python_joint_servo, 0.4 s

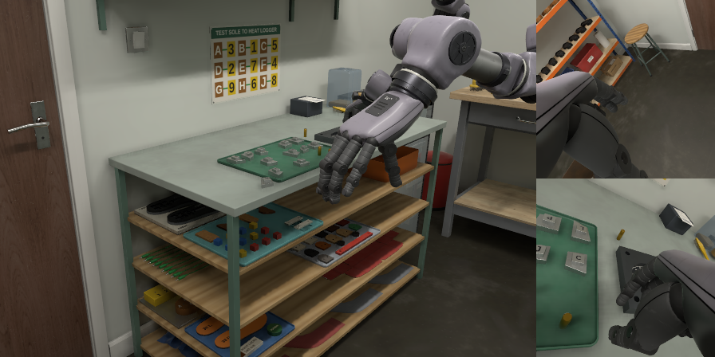R joints -53 24 96 -29 -53 131, 65 -505 930, 9 -1 -100, -1 -100 1, 14, tips 15 26 125, 22 67 126, 5 44 74, -11 40 66, -27 37 59. L joints 22 22 85 23 -70 -2, 593 426 1134, 0 0 -100, -100 0 0, 96, tips 15 12 123, 26 -105 124, 5 -106 125, -16 -106 122, -40 -102 103. Torso joints 727. Base. Camera 955 997 1389, -33 -88 -35, -94 35 1
right.servo_j([-0.930, 0.418, 1.678, -0.513, -0.923, 2.289])
right.gripper.move(0.014)
right.move_thumb(0.015, 0.026, 0.125)
right.move_index(0.022, 0.067, 0.126)
right.move_middle(0.005, 0.044, 0.074)
right.move_ring(-0.011, 0.040, 0.066)
right.move_little(-0.027, 0.037, 0.059)
left.servo_j([0.385, 0.392, 1.477, 0.402, -1.225, -0.039])
left.gripper.move(0.096)
left.move_thumb(0.015, 0.012, 0.123)
left.move_index(0.026, -0.105, 0.124)
left.move_middle(0.005, -0.106, 0.125)
left.move_ring(-0.016, -0.106, 0.122)
left.move_little(-0.040, -0.102, 0.103)
torso.move(0.727)
base.move(0.000, 0.000, 0.000)

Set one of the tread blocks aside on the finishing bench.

right.servo_j([-0.932, 0.420, 1.677, -0.513, -0.923, 2.291])
left.servo_j([0.380, 0.392, 1.481, 0.404, -1.224, -0.036])
base.move(0.032, 0.026, -0.044)
